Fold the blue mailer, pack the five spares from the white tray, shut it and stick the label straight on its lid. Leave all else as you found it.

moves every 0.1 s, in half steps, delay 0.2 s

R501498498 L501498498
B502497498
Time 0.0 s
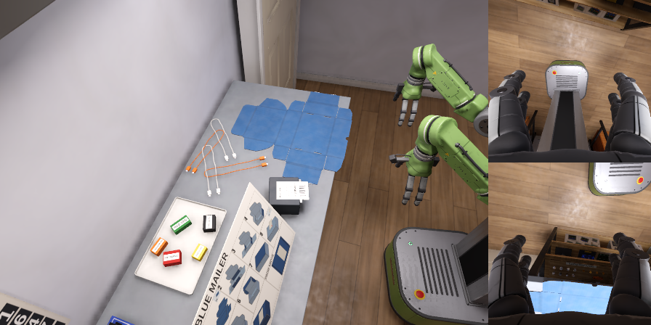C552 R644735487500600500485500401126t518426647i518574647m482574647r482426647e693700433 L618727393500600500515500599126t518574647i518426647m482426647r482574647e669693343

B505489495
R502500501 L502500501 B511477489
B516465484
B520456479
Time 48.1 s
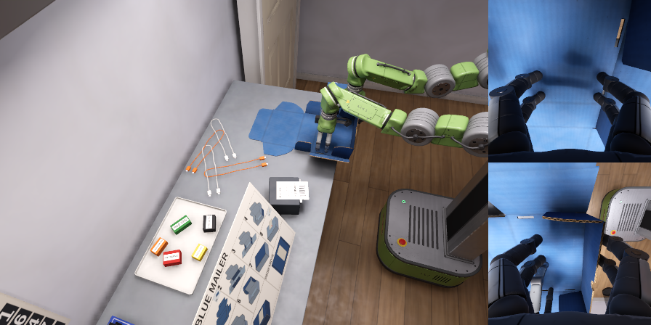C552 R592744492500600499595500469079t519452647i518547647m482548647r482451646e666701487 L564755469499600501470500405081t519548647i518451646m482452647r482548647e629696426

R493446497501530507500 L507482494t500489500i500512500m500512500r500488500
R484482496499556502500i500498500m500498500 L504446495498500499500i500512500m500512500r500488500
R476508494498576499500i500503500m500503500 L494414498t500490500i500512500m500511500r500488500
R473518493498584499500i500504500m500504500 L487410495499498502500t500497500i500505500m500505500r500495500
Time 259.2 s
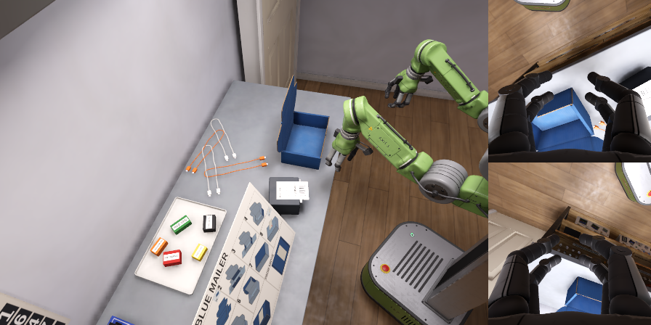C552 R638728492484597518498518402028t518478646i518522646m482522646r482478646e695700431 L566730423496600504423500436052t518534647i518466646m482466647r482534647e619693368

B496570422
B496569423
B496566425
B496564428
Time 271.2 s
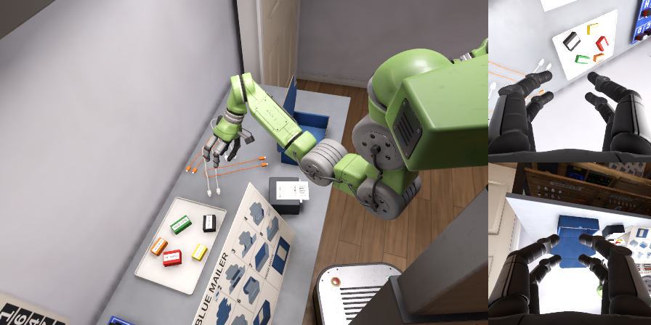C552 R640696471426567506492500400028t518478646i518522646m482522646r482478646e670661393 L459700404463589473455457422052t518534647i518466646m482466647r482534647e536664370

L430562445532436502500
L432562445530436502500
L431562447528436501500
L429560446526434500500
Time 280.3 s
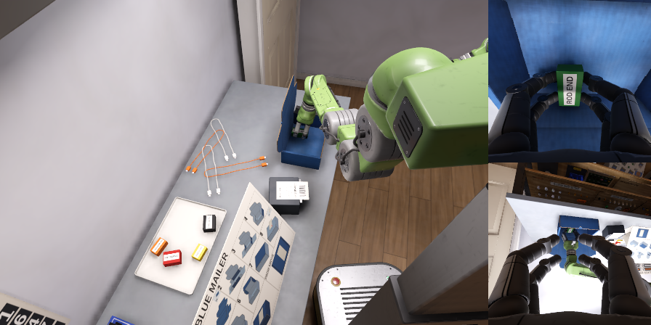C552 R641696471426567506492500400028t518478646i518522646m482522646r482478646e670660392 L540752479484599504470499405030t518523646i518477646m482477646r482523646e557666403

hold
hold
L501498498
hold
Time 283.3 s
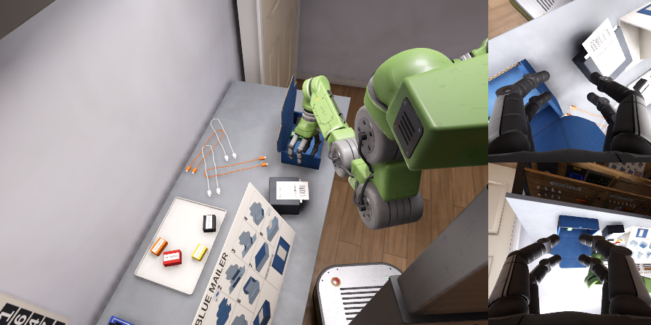C552 R641696471426567505493500400028t518478646i518522646m482522646r482478646e670660392 L532727423485593465430465437059t518538646i518462647m482463646r482537646e557662368

L408488435499470497500
L399484447504460502500
L394484458507450505500
L392484468508444506500
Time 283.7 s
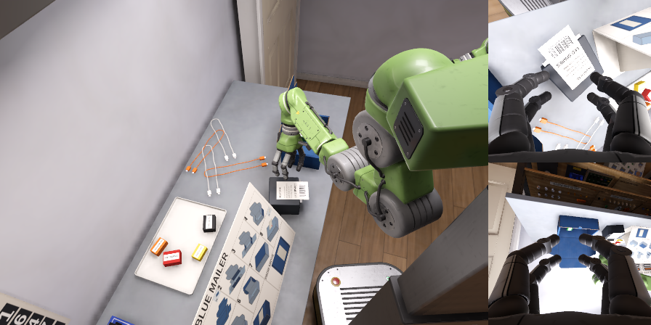C552 R641696471426567506493500400028t518478646i518522646m482522646r482478646e670660393 L515725408495592462440467427059t518538646i518462647m482463646r482537646e552662364

L390486478508436508500
L393490486509430510500
L402494491506428511500
L413498496504426512500
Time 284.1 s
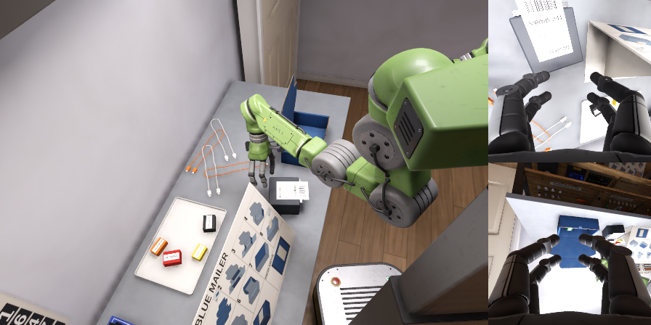C552 R641696471426567506492500400028t518478646i518522646m482522646r482478646e670660392 L492722403508594468479470407059t518538646i518462647m482463646r482537646e540658369

L426504499500426515500
L436510502497426516500
L448518500497426516500
L455522494496426516500
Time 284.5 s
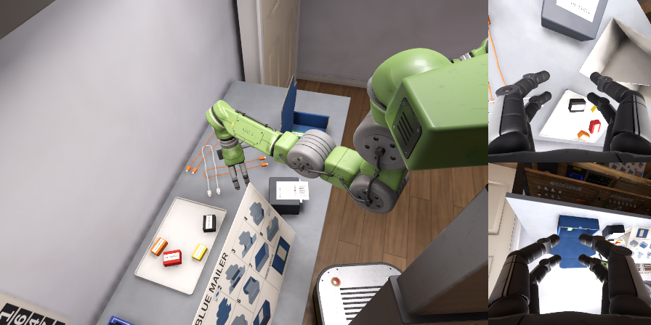C552 R640696471426567506492500400028t518478646i518522646m482522646r482478646e670660392 L475723403515596475532472410059t518538646i518462647m482463646r482537646e526654373

L459524485493426517500
L459524474490426518500
L452524454489426515500
L446520436490430513500
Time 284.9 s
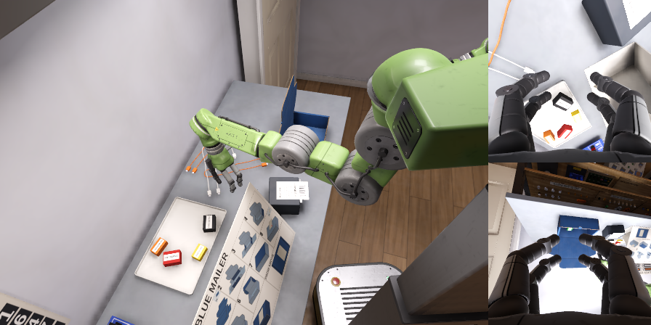C552 R640696471426567506492500400028t518478646i518522646m482522646r482478646e670660392 L465728401517596479576474441059t518538646i518462647m482463646r482537646e518653374

L443512424491438511500
L443504418492448508500
L451498425493462506500
L462496441494472504500
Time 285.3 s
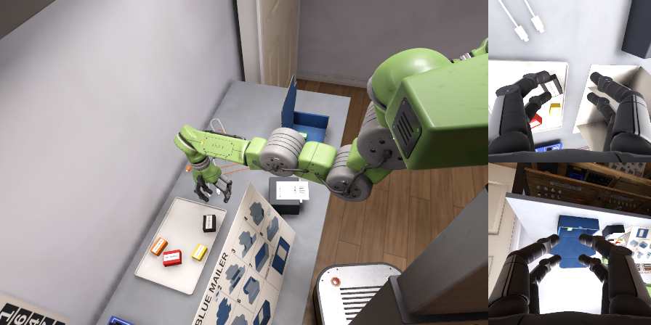C552 R640696471426567506493500400028t518478646i518522646m482522646r482478646e670660392 L453732388520596481597478486059t518538646i518462646m482463646r482537646e508651369

L480496465
L493496486499496502500
hold
hold
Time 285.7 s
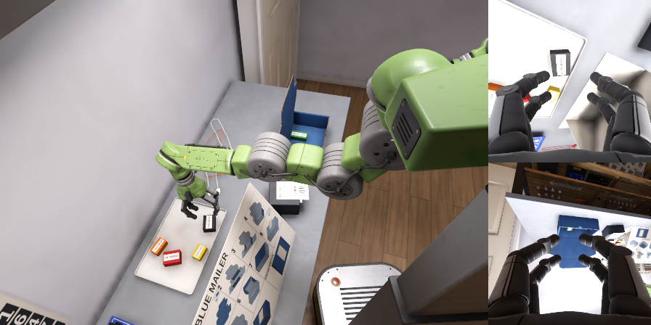C552 R640696471426567506493500400028t518478646i518522646m482522646r482478646e670660393 L446731377521596482598479504059t518538646i518462647m482463646r482537646e504650366

hold
hold
L503526499
L502552501502498501500
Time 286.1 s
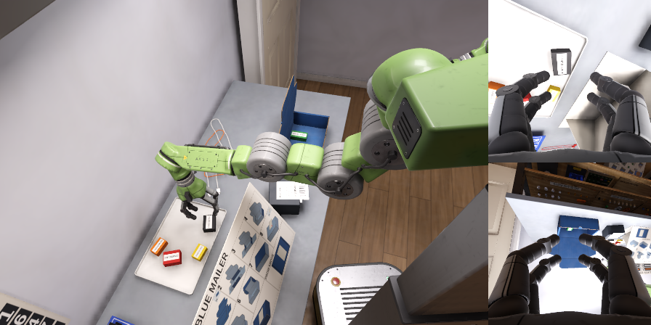C552 R640696471426567506492500400028t518478646i518522646m482522646r482478646e670660393 L446731377521596482598479504059t518538646i518462647m482463646r482537646e504650366

L502564501503498503500
L500558500
L503550499
L503540499
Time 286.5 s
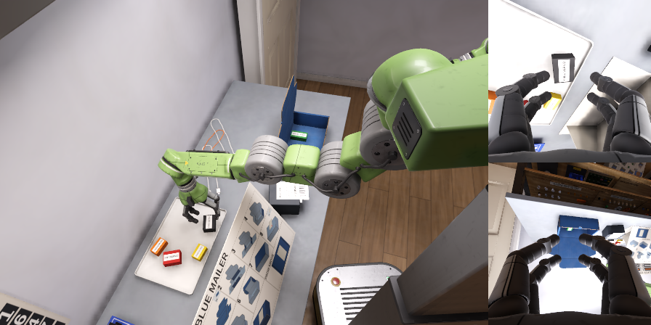C552 R640696471426567506492500400028t518478646i518522646m482522646r482478646e670660393 L446742378521596483598480505059t518538646i518462646m482463646r482537646e502655367

L503536499
L503530499
L503518499
Le520542493
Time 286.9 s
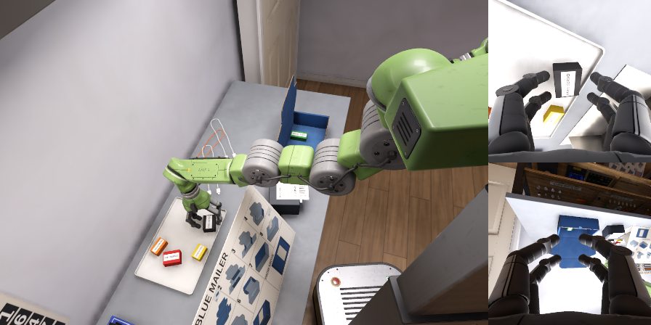C552 R640696471426567506492500400028t518478646i518522646m482522646r482478646e670660393 L446751378520596483598480505059t518538646i518462646m482463646r482537646e500657367

L503500499502500501500
hold
Lt500497500i500502500m500503500r500497500
Lt500492500i500508500m500508500r500492500
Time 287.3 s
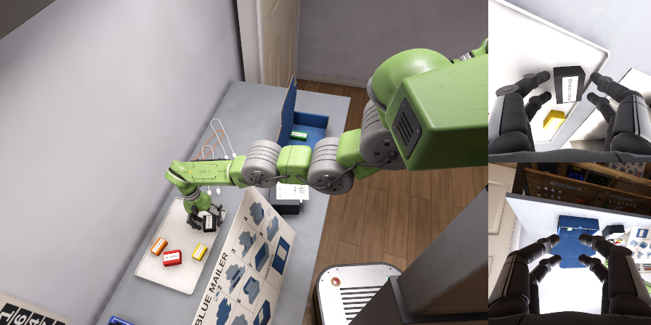C552 R640696471426567506493500400028t518478646i518522646m482522646r482478646e670660393 L446753378520597483598481504059t518538646i518463646m482463646r482537646e500658367

Lt500488500i500512500m500512500r500488500
Lt500488500i500512500m500512500r500488500
Lt500499500i500502500m500502500r500498500
Lt500493498i500510497m500510497r500490497
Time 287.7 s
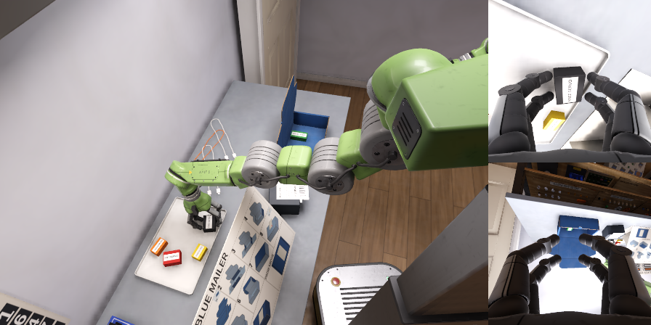C552 R640696471426567506493500400028t518478646i518522646m482522646r482478646e670660393 L446753378520597484598481504043t518529647i518470646m482470647r482530646e500658367

Lt500487496i500520494m500520494r500480494
Lt500482494i500525491m500525491r500475491
L503492499i500524492m500524492r500476492
L504470502t500484495e516508498
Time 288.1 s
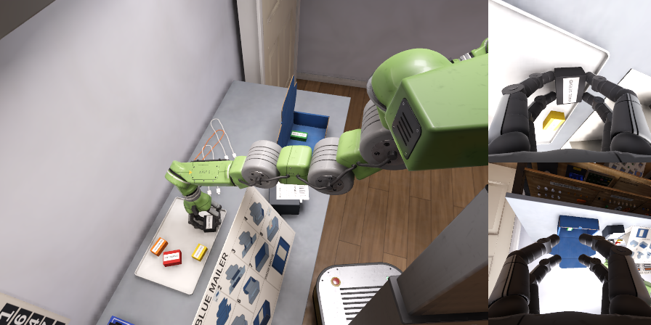C552 R640696471426567506492500400028t518478646i518522646m482522646r482478646e670660393 L446753378520597483598481504040t518528646i518472646m482472646r482528646e500658367

L508444506500504500500e532518496
L520426524500512500500
L530422537500520500500
L523448527500516500500
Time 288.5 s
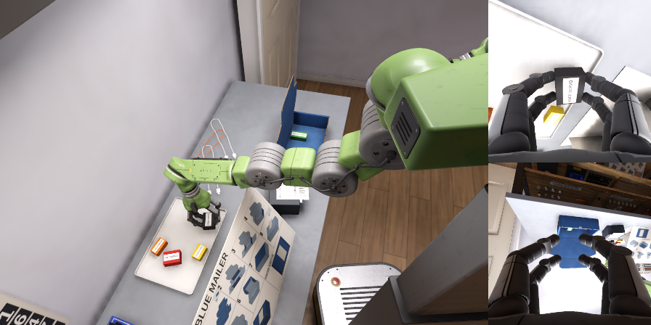C552 R640696471426567506493500400028t518478646i518522646m482522646r482478646e670660393 L447745379519597483598481502039t518527646i518472646m482472646r482527646e506660367

hold
hold
hold
hold
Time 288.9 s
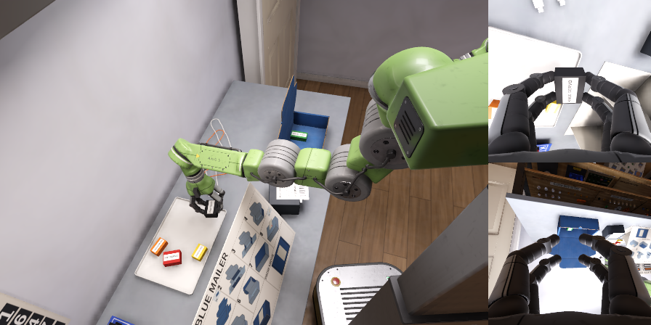C552 R641696471426567506492500400028t518478646i518522646m482522646r482478646e670660392 L451737384517597482598482494038t518527646i518472646m482473646r482527646e510659368

hold
hold
L505496498
hold
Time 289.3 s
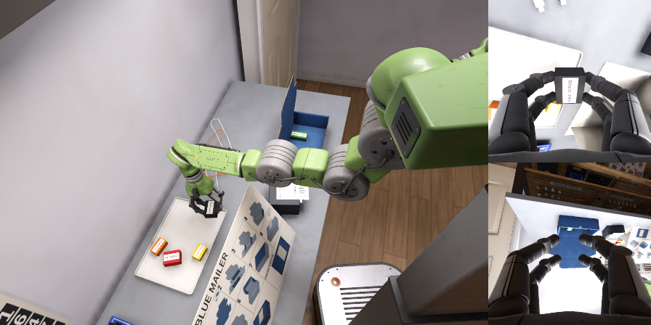C552 R640696471426567506493500400028t518478646i518522646m482522646r482478646e670660392 L450737384517597482598481494038t518527646i518472646m482473646r482527646e510659368

hold
hold
L514484513501530498500
L528472527502560496500e536516513
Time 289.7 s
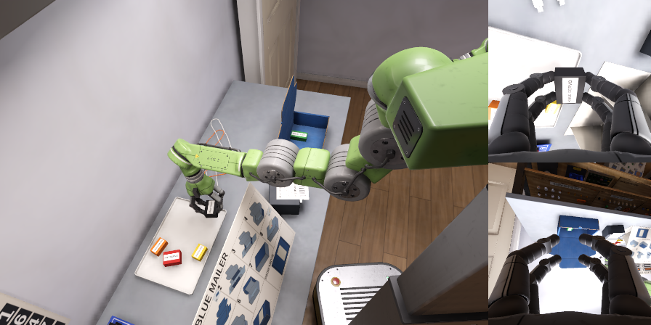C552 R640696471426567506492500400028t518478646i518522646m482522646r482478646e670660392 L450737384517597482598481494038t518527646i518472646m482473646r482527646e510659368

L533466531502572494500
L530466526501572492500
L526464522500572489500
L521466517498572488500
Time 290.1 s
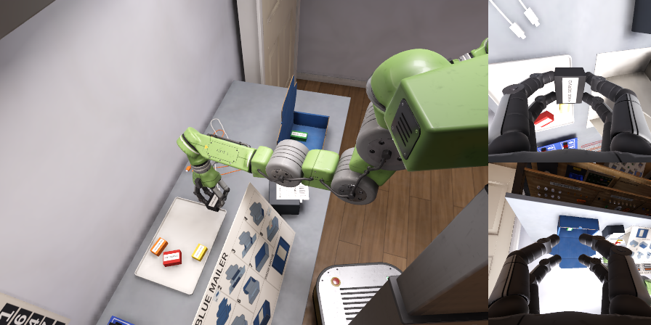C552 R640696471426567506493500400028t518478646i518522646m482522646r482478646e670660393 L456730390510597476583478449038t518527646i518472646m482473646r482527646e518661370

L518466514496572488500
L521468513495572487500
L523468512494570484500
L524468510492570484500
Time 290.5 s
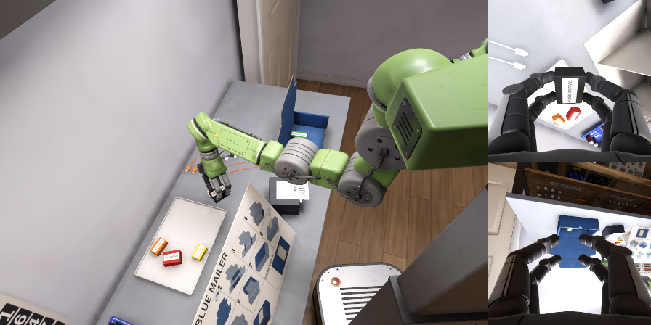C552 R640696471426567506493500400028t518478646i518522646m482522646r482478646e670660392 L460724393504595470543471414038t518527646i518472646m482473646r482527646e523662372

L526468511492570484500
L531472509490570483500e526512505
L536472508490570483500
L542476509488570482500
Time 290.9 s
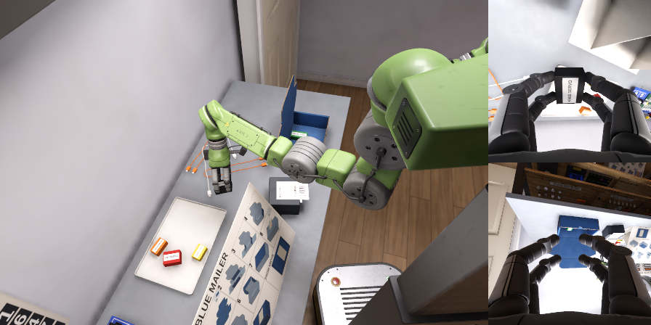C552 R640696471426567506493500400028t518478646i518522646m482522646r482478646e670661393 L465717396497593463491463407038t518527646i518472646m482473646r482527646e529663372

Re501500503 L554480512486568481500e542492498
L570488514484566482500
L587498519482562486500
L601510523483556489500
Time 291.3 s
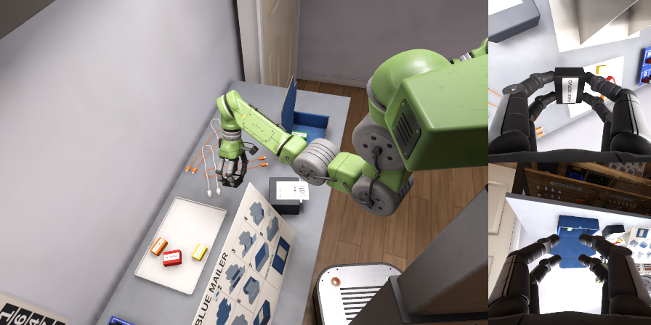C552 R640695471426567506493500400028t518478646i518522646m482522646r482478646e670661393 L476713399489590458443460429038t518527646i518472646m482473646r482527646e538664371

L606516527488542493500
L606520527491530496500
L602524530494520500500
L601528534497514503500
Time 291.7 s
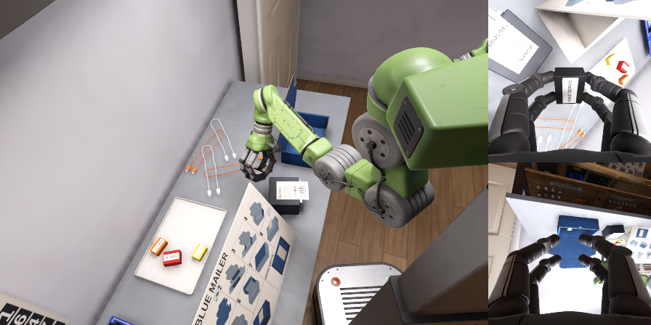C552 R641696471426567506493500400028t518478646i518522646m482522646r482478646e670661393 L498716404478586455421457457038t518527646i518472646m482473646r482527646e551666366

L599528539502506505500
L596528545506500507500
L593526552511492509500
L587524561518486510500
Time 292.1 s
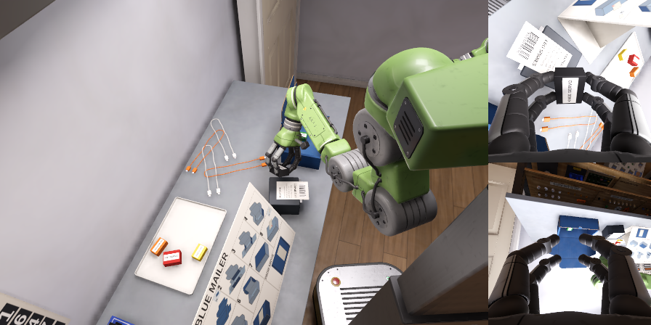C552 R640696471426567506493500400028t518478646i518522646m482522646r482478646e670661393 L518721413470585457420453463038t518527646i518472646m482473646r482527646e557665365

L574516572527478509500
Re501502503 L560510584533470509500e508486542
Re501496503 L539504594541460506500
L520504602544454503500
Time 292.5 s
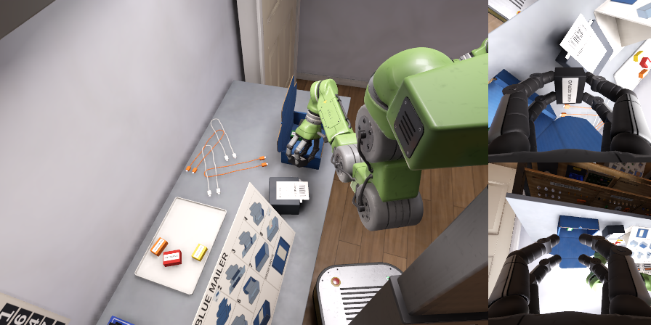C552 R641696471426567506492500400028t518478646i518522646m482522646r482478646e670661393 L534725428469589467430455445038t518527646i518472646m482473646r482527646e560663372

L500514602546450500500
L489528598547450496500
L482552579541456496500
L482572559531466493500
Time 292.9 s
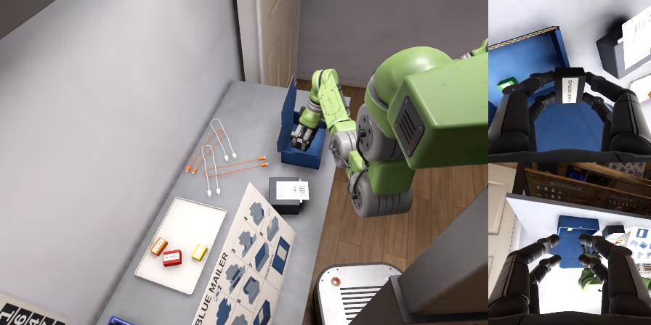C552 R641696471426567506492500400028t518478646i518522646m482522646r482478646e670661392 L536729450476596486455476414038t518527646i518473646m482473646r482527646e558664382

L485578535521478496500
L490572520514488497500
L495560507
L498546504504496500500
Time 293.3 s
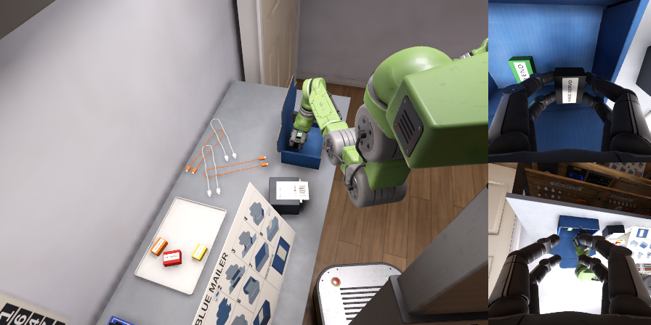C552 R640696471426567506492500400028t518478646i518522646m482522646r482478646e670661392 L534745459481598496470490405038t518527646i518473646m482473646r482527646e556669386

L498526499
hold
L498498499503500499500
hold
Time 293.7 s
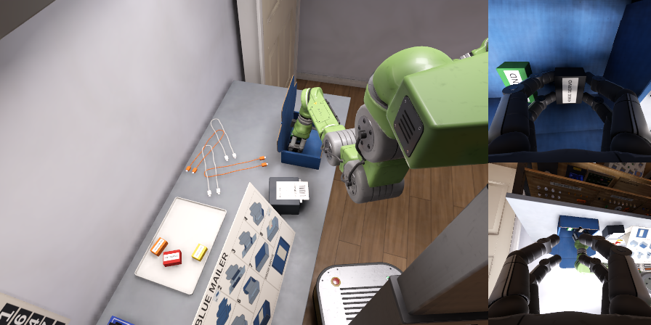C552 R641696471426567506492500400028t518478646i518522646m482522646r482478646e670661392 L533752460481598497471491405038t518527646i518473646m482473646r482527646e556670387

hold
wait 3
L499500497
hold
L499498497
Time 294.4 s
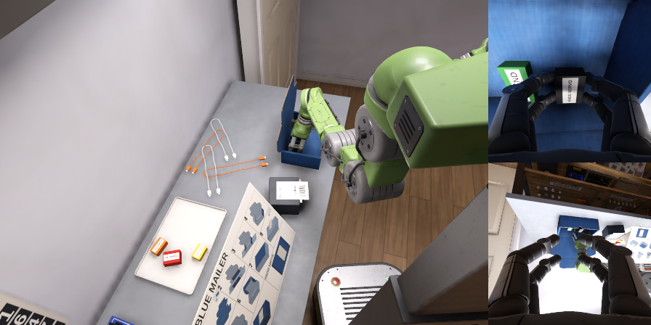C552 R641696471426567506493500400028t518478646i518522646m482522646r482478646e670661392 L533752460481598498471492405038t518527646i518473646m482473646r482527646e556671387

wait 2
L499502497t500492498i500512497m500512497r500488497
L499504497t500499500i500501500m500501500r500499500
Lt500501500i500499500m500499500r500501500
L501494498t500502500i500499500m500499500r500501500
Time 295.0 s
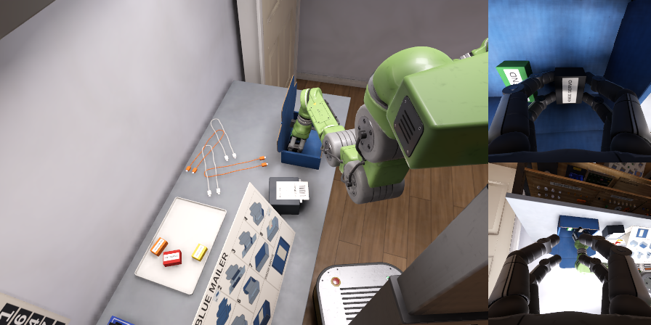C552 R641696471426567506493500400028t518478646i518522646m482522646r482478646e670661392 L533752460481598498471492405039t518527646i518472646m482472646r482527646e556671387

L502468496t500502500i500498500m500498500r500502500
L502440494499502502500t500502500i500498500m500498500r500502500
L505416483494506504500t500508500i500492500m500492500r500509500
L508404466489510506500t500513500i500488500m500488500r500513500
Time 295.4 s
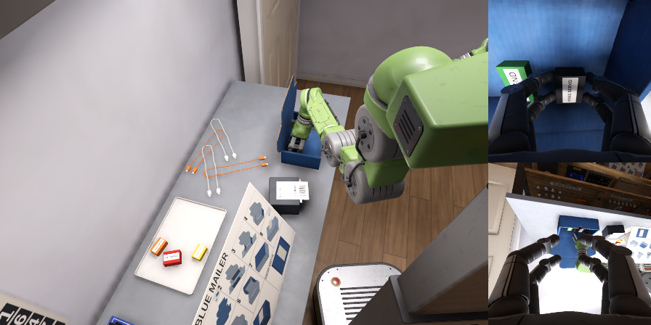C552 R640696471426567506493500400028t518478646i518522646m482522646r482478646e670661392 L533748460481598498471492405044t518530646i518470646m482470646r482530646e556669386

L511412444481520509500m500489500
L510430424470528514500
L505456406460536513500
L496476396454540511500
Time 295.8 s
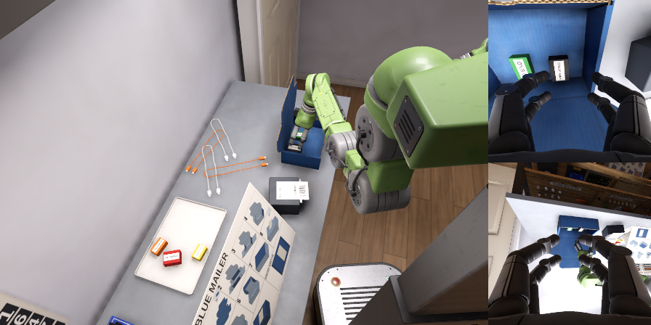C552 R641696471426567505493500400028t518478646i518522646m482522646r482478646e670661392 L534730451475596491461482410067t518542646i518459646m482459647r482541646e559664378

L478488393449544507500
L461490397448544500500
L441484408451540492500
L427476421455534488500
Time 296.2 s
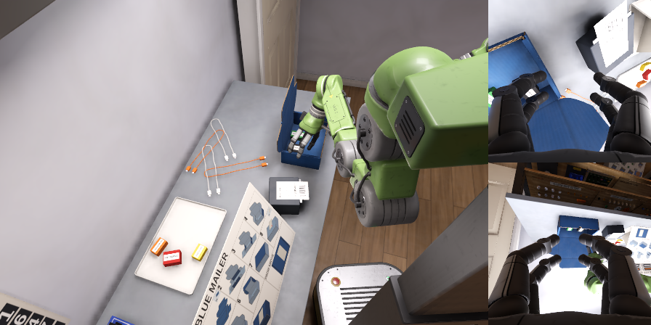C552 R641696471426567505493500400028t518478646i518522646m482522646r482478646e670661393 L532724430462588472439453436069t518543646i518458646m482458646r482543646e560663369

L414470436462530486500e483504493
L408468444469526485500e480510496
Re499494502 L402468448476520485500e478510500
L401468452482516486500
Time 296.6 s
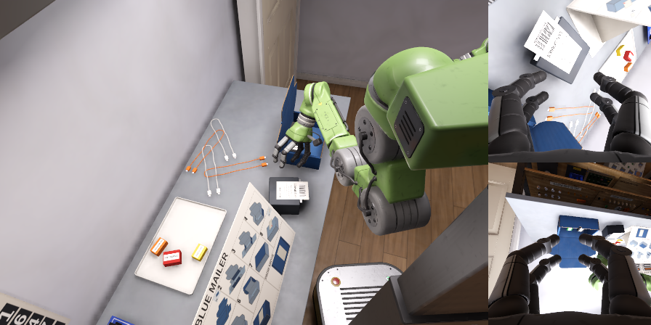C552 R641696471426567506492500400028t518478646i518522646m482522646r482478646e670662393 L515719414461581457422446468069t518543646i518458646m482458646r482543646e557664366

L398472455488512488500
L398478455493510491500
L395482456500506496500
L396486454507502499500
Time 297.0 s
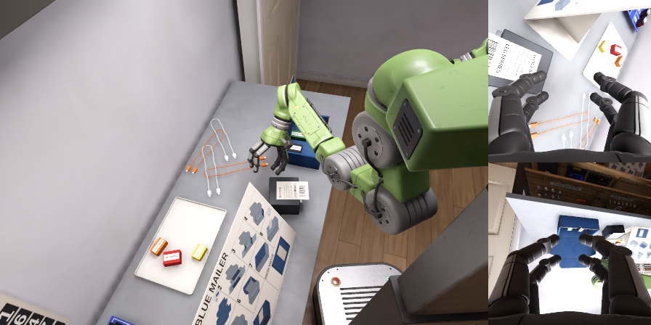C552 R641696471426567506492500400028t518478646i518522646m482522646r482478646e670660392 L494713404465580451414452483069t518543646i518458646m482458646r482543646e551666366

L396494454512496503500
L396500452516494504500
L397506450520490509500
L398510448524488510500
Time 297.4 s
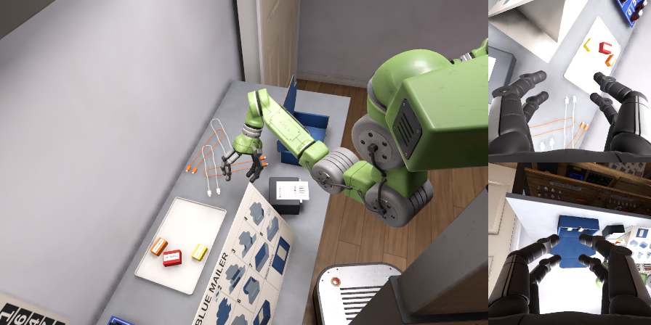C552 R640696471426567506492500400028t518478646i518522646m482522646r482478646e670660392 L472711396467583456413454479069t518543646i518458646m482458646r482543646e543669366

L401516447528486512500
L402520448531482513500
L402522448534480512500
L403524446534480512500
